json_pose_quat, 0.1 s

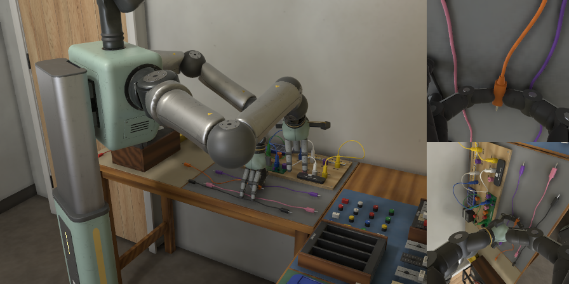R 478 -347 285, 56 44 -70, -48 -52 -71, 16, tips 0 -18 129, 23 102 129, 0 16 131, -23 101 131. L 504 -131 3, -6 -10 -99, 93 35 -9, 6, tips 0 14 128, 23 -79 145, 0 -10 130, -23 -78 146. Base. Camera -466 -1261 849, 52 75 -40, 82 -57 -3
{"right": {"position": [0.478, -0.347, 0.285], "rotation": [0.336, -0.851, 0.358, -0.185], "gripper": 0.016, "thumb": [0.000, -0.018, 0.129], "index": [0.023, 0.102, 0.129], "middle": [0.000, 0.016, 0.131], "ring": [-0.023, 0.101, 0.131]}, "left": {"position": [0.504, -0.131, 0.003], "rotation": [0.005, 0.565, 0.823, -0.059], "gripper": 0.006, "thumb": [0.000, 0.014, 0.128], "index": [0.023, -0.079, 0.145], "middle": [0.000, -0.010, 0.130], "ring": [-0.023, -0.078, 0.146]}, "base": [0.000, 0.000, 0.000]}

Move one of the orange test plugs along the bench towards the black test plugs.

{"right": {"middle": [0.000, 0.017, 0.131], "ring": [-0.023, 0.103, 0.128]}, "left": {"position": [0.503, -0.131, 0.005], "rotation": [0.007, 0.565, 0.823, -0.057], "gripper": 0.000, "thumb": [0.000, -0.001, 0.119], "index": [0.023, -0.078, 0.145], "middle": [0.000, 0.013, 0.114], "ring": [-0.023, -0.077, 0.146]}}
